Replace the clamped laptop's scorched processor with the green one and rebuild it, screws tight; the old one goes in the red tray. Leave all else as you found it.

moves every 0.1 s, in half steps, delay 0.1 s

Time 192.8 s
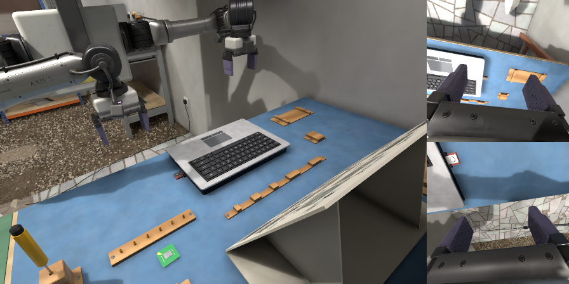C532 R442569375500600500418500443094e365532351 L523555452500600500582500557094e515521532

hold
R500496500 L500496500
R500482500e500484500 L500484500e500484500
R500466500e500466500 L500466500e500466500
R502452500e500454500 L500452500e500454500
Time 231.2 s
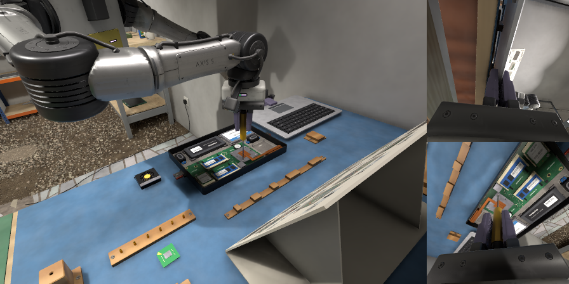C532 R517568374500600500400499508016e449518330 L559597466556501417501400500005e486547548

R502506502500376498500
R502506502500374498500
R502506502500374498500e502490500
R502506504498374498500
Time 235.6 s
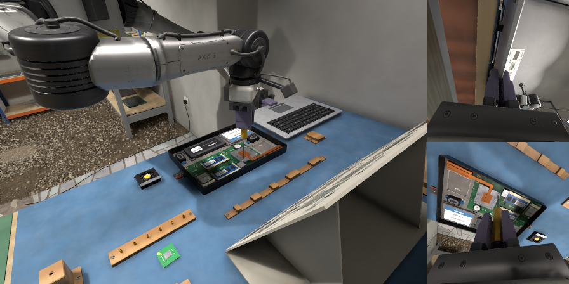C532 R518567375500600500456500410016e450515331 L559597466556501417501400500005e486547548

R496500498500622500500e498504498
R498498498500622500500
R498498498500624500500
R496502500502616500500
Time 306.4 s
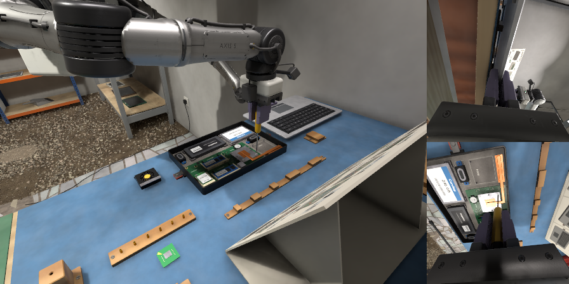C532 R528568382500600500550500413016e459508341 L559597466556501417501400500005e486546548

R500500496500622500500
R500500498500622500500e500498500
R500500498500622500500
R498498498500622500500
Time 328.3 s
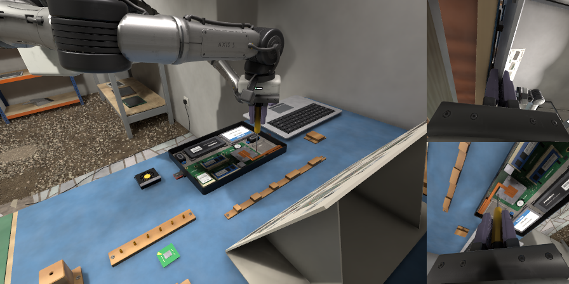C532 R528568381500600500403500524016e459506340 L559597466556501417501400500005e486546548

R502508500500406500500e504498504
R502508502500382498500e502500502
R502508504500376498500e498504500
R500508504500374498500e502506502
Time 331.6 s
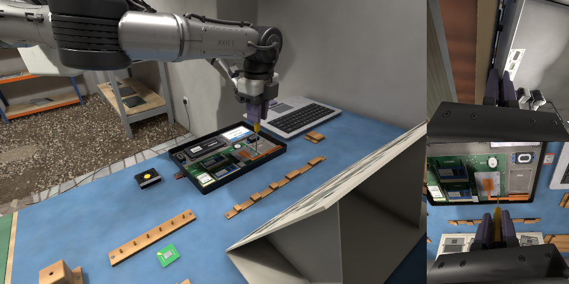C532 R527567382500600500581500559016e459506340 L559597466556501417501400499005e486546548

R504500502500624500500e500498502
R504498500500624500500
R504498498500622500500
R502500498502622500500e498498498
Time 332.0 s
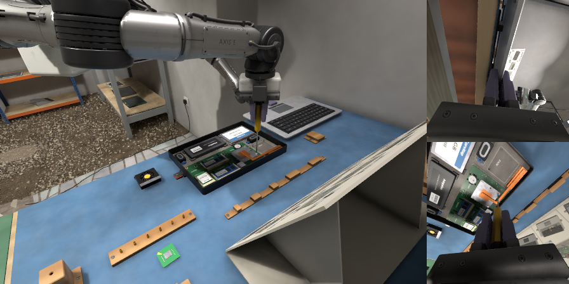C532 R528567383500600499597500474016e459506341 L559597466556501417501400500005e486546548

R502502498502624500500
R502500496500624500500
R502500498500622500500e500498500
R502500498500622500500
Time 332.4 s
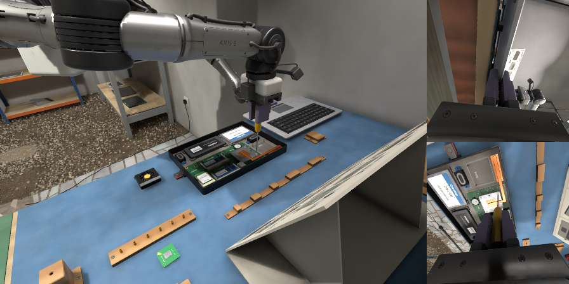C532 R528567382500600500540500408016e459506341 L559597466556501417501400500005e486546548

R500500498500624500500
R498500496500624500500e496496496
R498500496500622500500
R500498498502622500500
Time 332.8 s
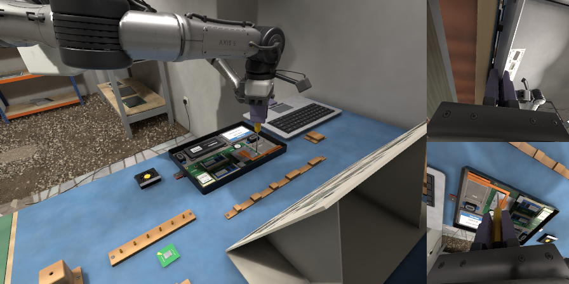C532 R528567382500600500453500412016e459506341 L559597466556501417501400499005e486546548

R498500498502624500500e498498496
R498500498500624500500
R498500498500622500500
R498500500500614500500e502498500
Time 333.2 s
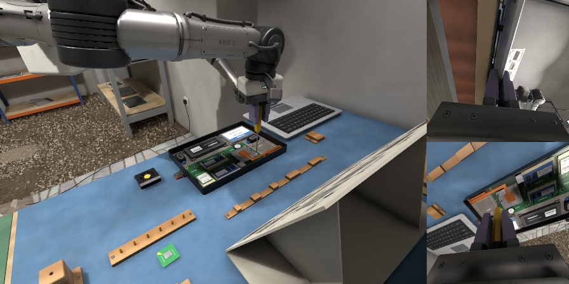C532 R528567381500600500402500481016e459505340 L559597466556501417500400500005e486546547

R498506500500574500500
R498510500500520500500
R500508500500456500500
R502508500500406500500e500504502
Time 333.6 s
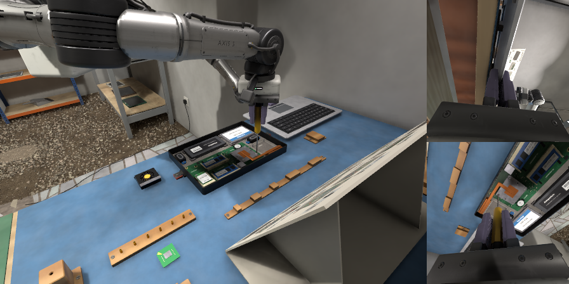C532 R528568381500600500402500519016e459505340 L559597466556501417501400499005e486547548

R502508502500380500500e502502504
R502508502500374500500e500502502
R500508504498374500500e500506502
R500508504498374500500e502506504
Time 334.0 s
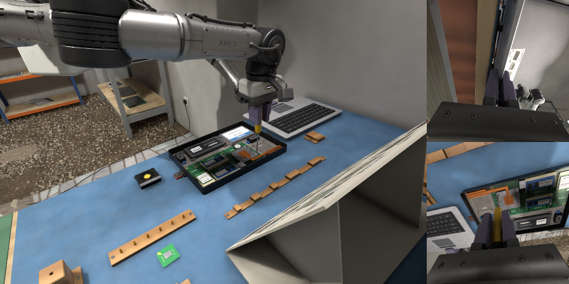C532 R528568381500600500420500440016e459505341 L560597466556500417500400500005e486546548

R498508502498374500500e504504504
R498508502500376500500e500504500
R498508500500374500500e500502500
R498508500498374500500e504504504
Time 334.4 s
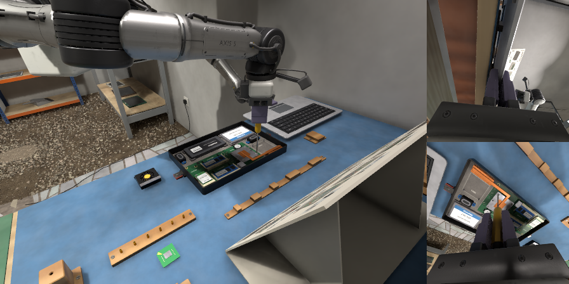C532 R528568382501600500497500400016e459505341 L560597466556501417501400499005e486546548

R498508502498374500500e504506504
R498508500498376500500e498504500
R496508500498374500500e502504502
R496508500498374498500e498504498
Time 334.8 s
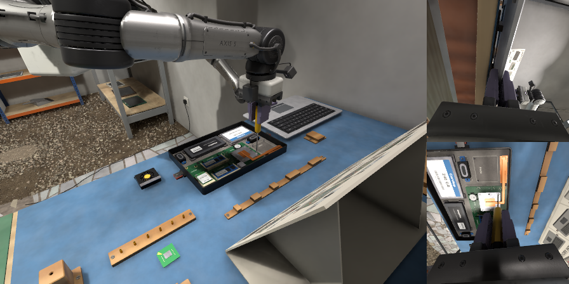C532 R528568382500600501576500435016e459506341 L559597466556501417501400499005e486546548

R498508498498374498500e496504496
R498508498498376498500e498504498
R498508498498376500500e498504498
R498506498500374500500e498502498
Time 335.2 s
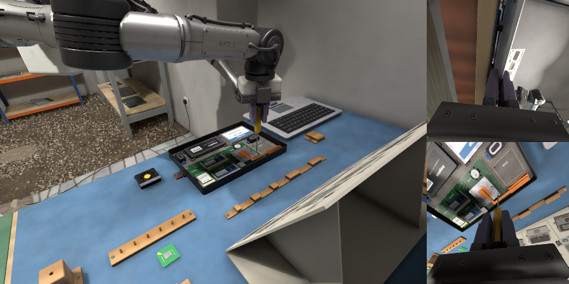C532 R528568383500600500596500530016e459506341 L559597466556501417501400500005e486546548

R498506498500374500500
R498506498500376498500
R498506498498376498500e500502498
R500506498500382498500
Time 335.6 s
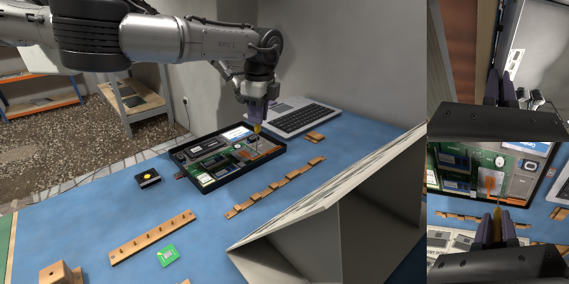C532 R527568382500600500547500588016e459506341 L559597466556501417501400500005e486546547

R500506498500424500500
R500506498500470498500
hold
hold
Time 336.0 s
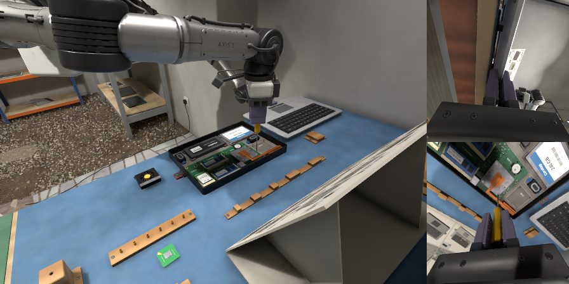C532 R527568382500600500504500600016e459506340 L559597466556501417501400500005e486546548

R500500500
R500494500498508500500
R500492502500548500500e500490500
R500494504500594500500e504492504
R500500502500618500500
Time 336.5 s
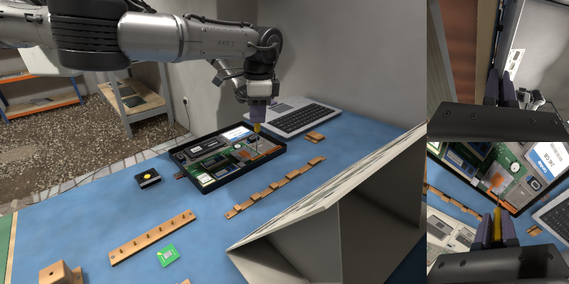C532 R527567382500600500518500598016e459505340 L559597466556501417501400500005e486546548

R502502502500622500500
R502500502500622500500e500496502
R502498502500622500500
R504498502500624500500
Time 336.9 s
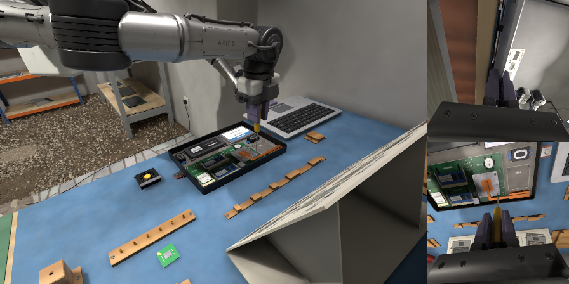C532 R527567382500600500587500550016e459506341 L559597466556501417501400500005e486546548

R504502500502624500500e504500504
R504500500502622500500
R502498498500622500500
R502500498500624500500e500500500
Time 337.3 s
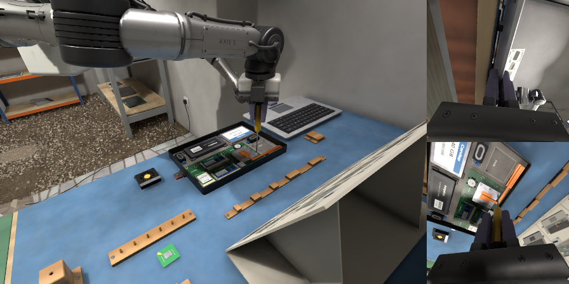C532 R528567383500600500593500463016e459505341 L559597466556501417501400500005e486546548

R502500498500624500500
R502500496500622500500e500498500
R500500496500622500500
R500500498500624500500e500494500
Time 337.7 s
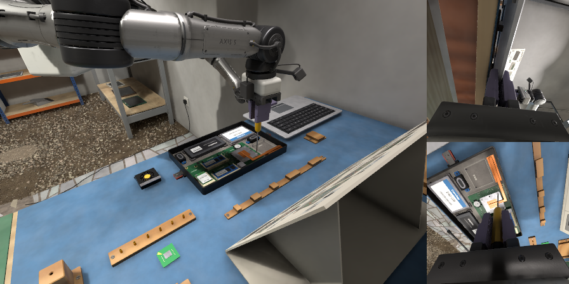C532 R528567382500600500530500405016e459505341 L559597466556501417501400500005e486546548

R500500498502624500500
R500500498502622500500
R498500496500622500500e500498498
R498500498500622500500
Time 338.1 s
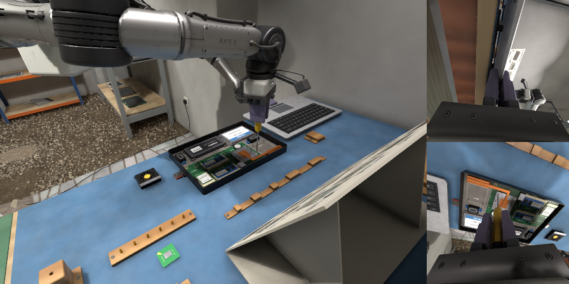C532 R528567382500600500444500417016e459505341 L559597466556501417501400500005e486546548

R498498500500622500500
R496498498500624500500e496494496
R496502498500616500500
R500508500500574500500
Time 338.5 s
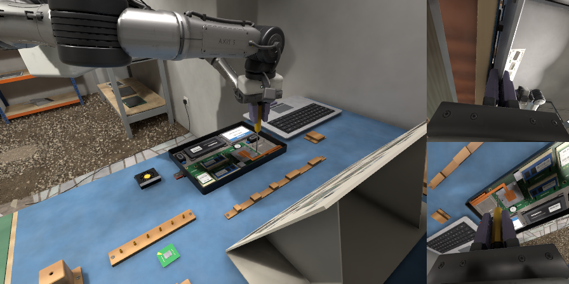C532 R528567381500600500400500492016e459504340 L559597466556501417501400500005e486546548

R500516500500520500500
R502508500500454498500
R502508500500404498500e498502498
R502508502500382500500e500498502
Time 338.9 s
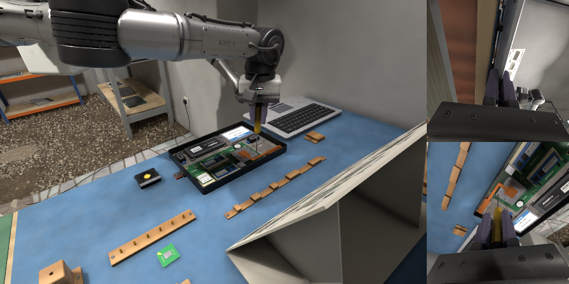C532 R528568381500600500400500502016e459505340 L559597466556501417501400500005e486546547

R502508504500376500500e500502502
R500508504500374500500e504506504
R500508504500374500500e498506500
R498508504500374500500e498502500
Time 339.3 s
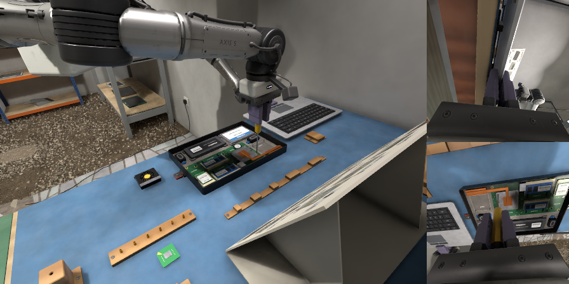C532 R528568381500600500427500431016e459505341 L560597466556500417500400500005e486547548

R498508502500374500500e502504502
R498508502500374500500e500504500
R498508502500374500500
R498508502500374500500
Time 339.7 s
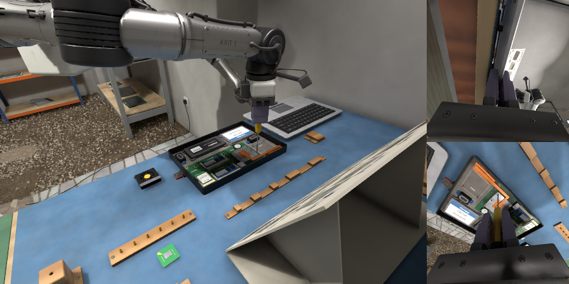C532 R528568382501600500519500402016e459505341 L560597466556501417501400499005e486546547

R498508502498384500500
R496508502498426500500
R498508500498470500500
hold
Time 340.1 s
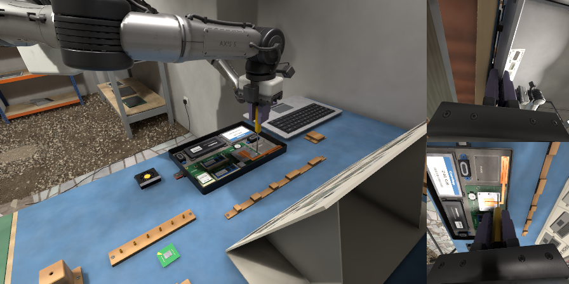C532 R528568382500600500574500433016e459506341 L560597466556501417501400500005e486546547

hold
R498500500
R498492500500506500500e502490500
R490490501500544500500e498484494
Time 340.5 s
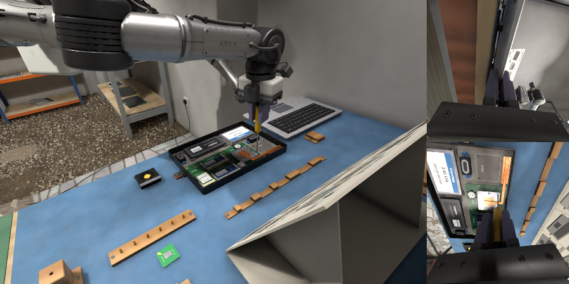C532 R528568382500600500575500434016e459506341 L560597466556501417501400500005e486546547

R482490503500586500500e493488488
R474496503500608500500e489494485
R472500504500612500500e489496485
R472500502502614500500e487496483
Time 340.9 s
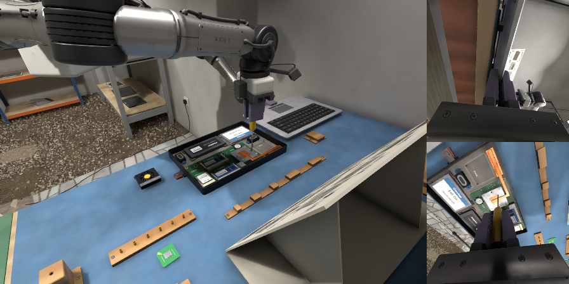C532 R524566383500600500523499403016e458504339 L559597466556501417501400499005e486547548

R474502501502614500500e489500485
R472500504502614500500e485498483
R470502504500614500500e487498485 Le500500498
R470502504500614500500e487498485
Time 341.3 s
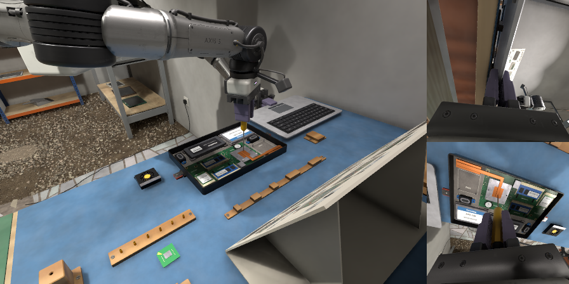C532 R518566384500600500444500417016e455503335 L559596466556501417501400499005e486546548

R470504504500614500500e487500485
R470498504502614500500e487496485
R472502504502606500500
R482502503500568502500
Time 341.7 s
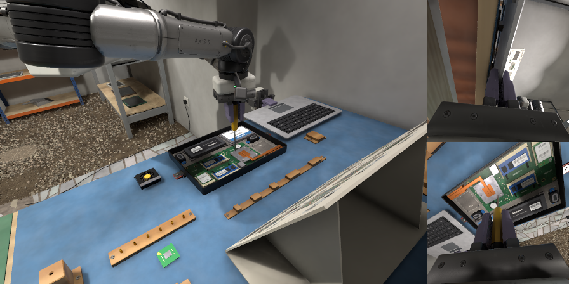C532 R512567384501600500401501484016e452503332 L559597466556501417501400500005e486547548

R494500502
R500500502500504500500
hold
hold
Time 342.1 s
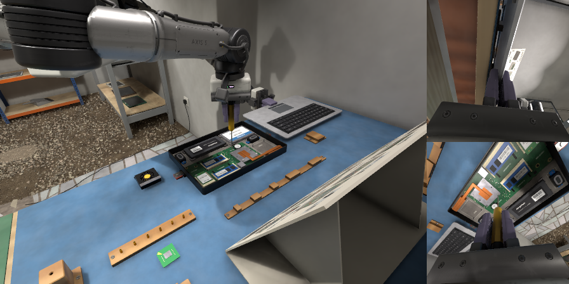C532 R510567385500600500400500505016e451503331 L559597466556501417501400500005e486547548

hold
R502504500
R502512500
R500518500500492500500
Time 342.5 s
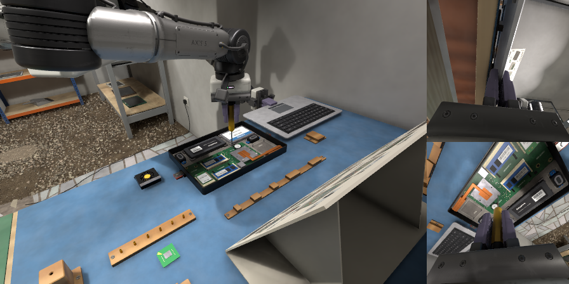C532 R511568385500600500400500505016e451503331 L559597466556501417501400500005e486547548

R500512500500450500500
R500510500500406500500
R500510502500382500500e502498502
R500510502498376500500
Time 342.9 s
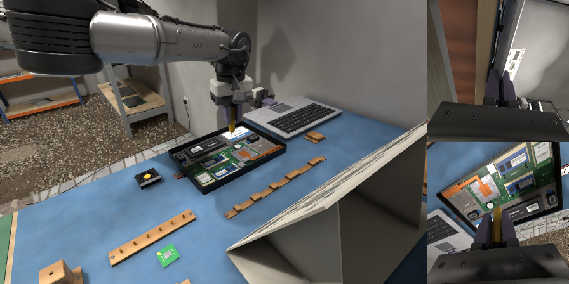C532 R511568385500600500408500461016e452504331 L560597466556501417501400500005e486547548

R500510502498376500500
R500510502500376500500e502502502
R498510500500376500500e502498502
R498510502498376498500
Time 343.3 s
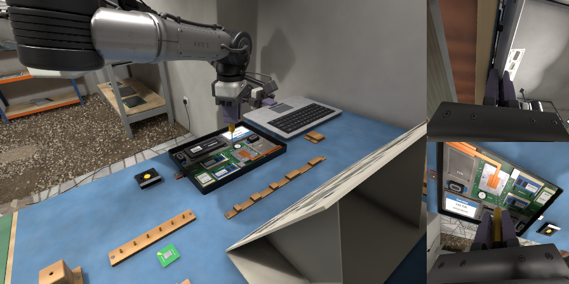C532 R511568385500600500473500404016e452503332 L560597466556501417501400500005e486547549

R498510502498376498500
R498510500498376500500e500502500
R498510500498376500500
R498510500498376498500
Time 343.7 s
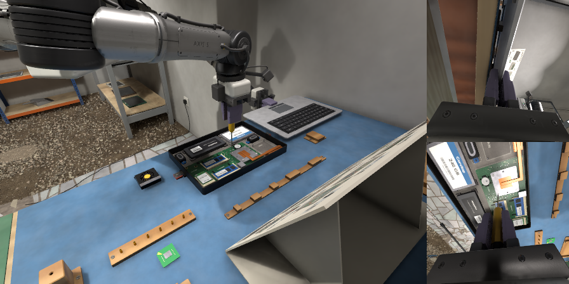C532 R511568386500600500558500419016e452503332 L560597466556501417501400500005e486547549

R498510498500376498500e500502500
R498510498500376498500e498500498
R498510498500376498500
R498510498498376498500e500504500
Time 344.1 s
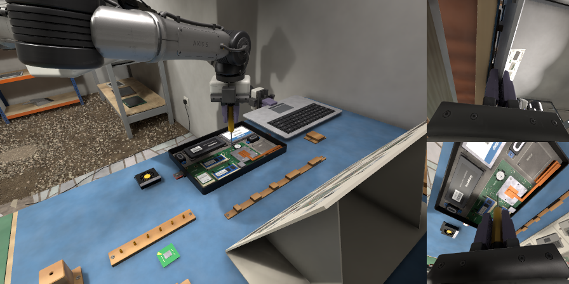C532 R510568386499600500600501495016e452503332 L559597466556501417501400500005e486547548

R498510498498376498500
R498510498500376498500e500498498
R500510498500376498500e498500500
R500510498500376498500e498504498
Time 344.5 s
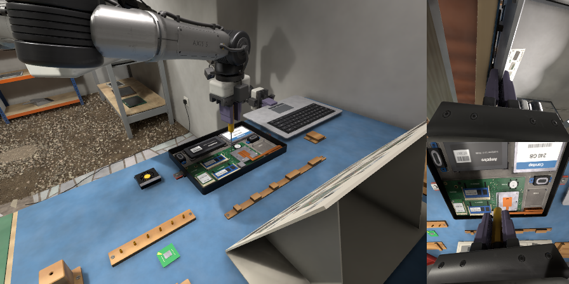C532 R510568386499600500567501574016e452503332 L559597466556500417500400500005e486547548

R500510498500376496500e500500498
R500508496500384498500
R500508498500426498500
R500508498500472498500
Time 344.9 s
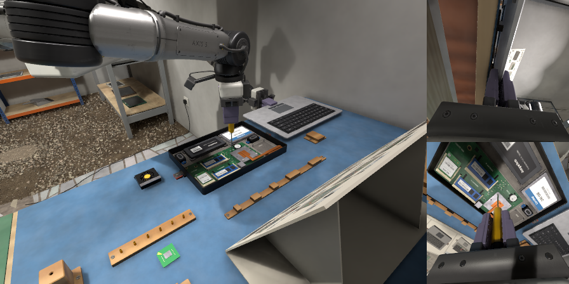C532 R510569385500600500489500599016e452502332 L559597466556500417500400500005e486547548

hold
hold
R500500500
R498494500498508498500
R500492502500550500500
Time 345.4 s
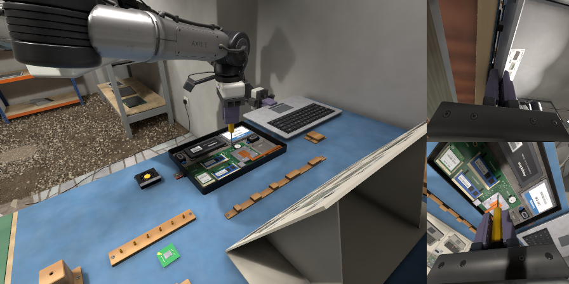C532 R510569385500600500484500599016e452502331 L559597466556501417501400500005e486547548

R500496502500594500500e502496502
R502500502500618500500
R502498502500622500500
R502500502500622500500e502500500
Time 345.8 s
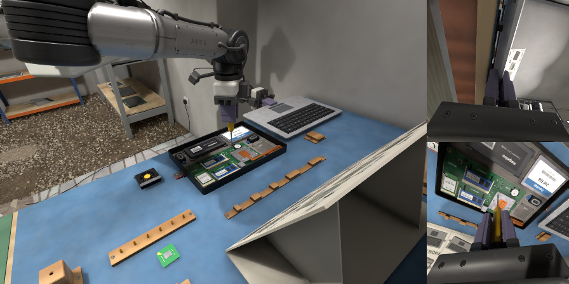C532 R510568385500600500540500592016e452502331 L559597466556501417501400499005e486547548

R502500502500622500500
R502500502500622500500e504498502
R502500500502624500500
R504498500500624500500e500498500
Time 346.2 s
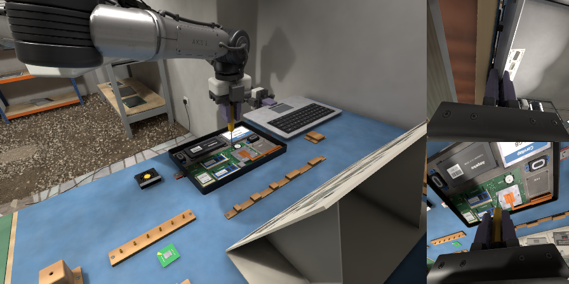C532 R510568386500600500596500527016e452502332 L559597466556501417501400500005e486547548

R502500500500622500500
R502500500500622500500e504498502
R502500498502622500500
R502500498500624500500e500498500
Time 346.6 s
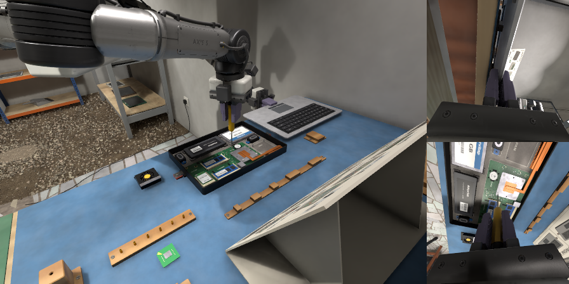C532 R511568386500600500581500442016e452502332 L559597466556501417501400500005e486547548

R502500498500624500500
R502500498500622500500e502498500
R500500496502622500500
R500500496502624500500
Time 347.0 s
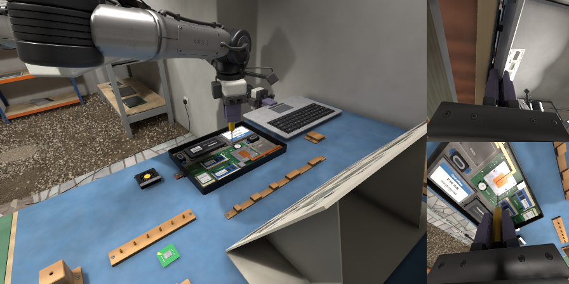C532 R511568385500600500494500400016e452502332 L559597466556501417501400500005e486547548

R498500498500624500500e500498498
R498500500500622500500
R498498500500622500500e500496498
R498500498500622500500
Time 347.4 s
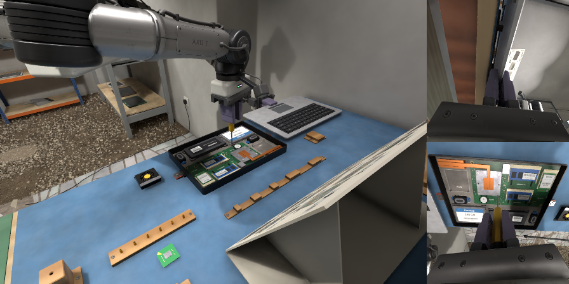C532 R511568385500600500426500433016e452502332 L559597466556501417501400500005e486547548

R498500500500614500500
R498508500500574500500e500504500
R500512500500520500500e502500502
R502510500500456500500e502498502
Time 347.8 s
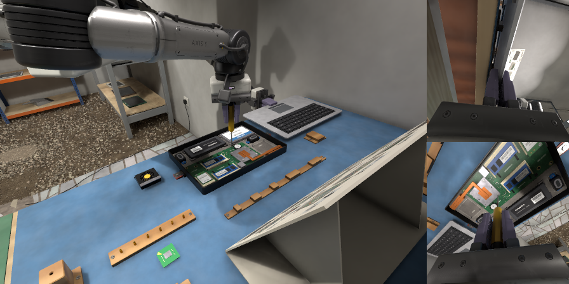C532 R510568385500600500400500502016e452503331 L559597466556501417501400500005e486547548

R502506500500406500500e502500502
R502506500500380498500
R502506502500376498500
R502506502500376498500e502502502
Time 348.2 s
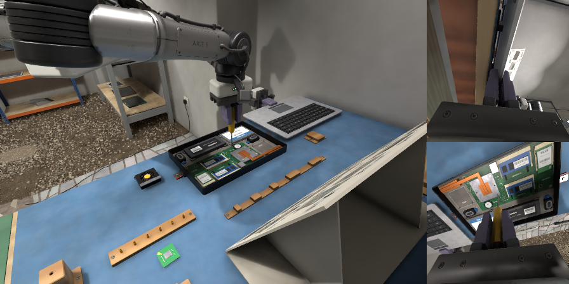C532 R511569385500600500419500441016e452503332 L559597466556501417501400500005e486547549

R500506502500374500500
R500506502500374500500
R500506502500376498500e502500502
R498506502500376498500
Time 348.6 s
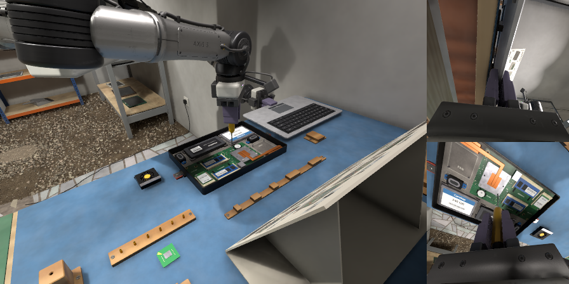C532 R511569385500600500484500401016e452503332 L559597466556501417501400500005e486547548

R498506502500374500500
R500506502498374500500e502502502
R498506502498374500500
R498506500500376498500e502496500
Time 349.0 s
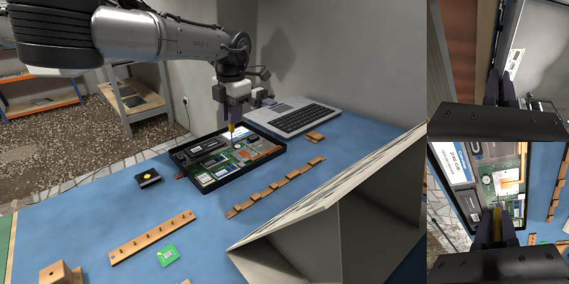C532 R511569386500600500567500426016e452503332 L559597466556501417501400500005e486547548

R498506498500376500500
R498506498500374500500
R498506500498374498500
R498506498500376498500e500500498
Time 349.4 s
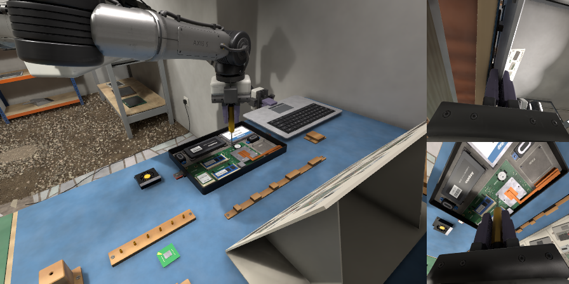C532 R511569386500600500600500506016e452502332 L559597466556501417501400500005e486547548

R498506498500376498500
R500506498500374498500
R500506498498374498500e500500500
R500506498498376498500
